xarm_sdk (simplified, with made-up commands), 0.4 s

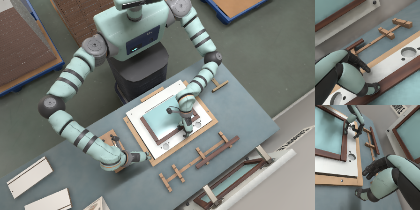R 567 -300 111, -7 5 -100, 58 82 0, 31, tips 13 18 104, 20 61 106, 5 61 106. L 572 -65 41, 0 -31 -95, -100 0 0, 18, tips 14 -19 104, 13 -61 105, 5 -36 62. Base. Camera 681 -288 1027, -29 19 -94, 55 83 0
right.set_servo_cartesian([566.9, -300.4, 111.1, -179.9, -5.1, 144.6])
right.set_gripper_position(325)
right.move_thumb(12.5, 17.8, 104.0)
right.move_index(19.7, 60.9, 105.8)
right.move_middle(5.2, 61.5, 105.5)
left.set_servo_cartesian([572.2, -64.7, 40.8, 179.7, -18.2, -89.9])
left.set_gripper_position(185)
left.move_thumb(13.5, -18.5, 103.9)
left.move_index(12.6, -61.2, 104.9)
left.move_middle(5.4, -36.2, 61.9)
base.move(0.0, 0.0, 0.0)

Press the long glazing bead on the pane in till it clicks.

right.set_servo_cartesian([567.2, -300.5, 110.4, -179.9, -5.2, 144.6])
right.set_gripper_position(326)
right.move_thumb(12.3, 17.5, 104.0)
right.move_index(19.6, 60.8, 105.8)
right.move_middle(5.2, 61.2, 104.7)
left.set_servo_cartesian([572.3, -65.2, 28.8, 179.7, -18.1, -89.9])
left.set_gripper_position(204)
left.move_thumb(12.2, -16.5, 104.6)
left.move_index(12.6, -61.1, 104.9)
left.move_middle(5.3, -36.5, 61.7)
base.move(0.2, 0.0, 0.0)
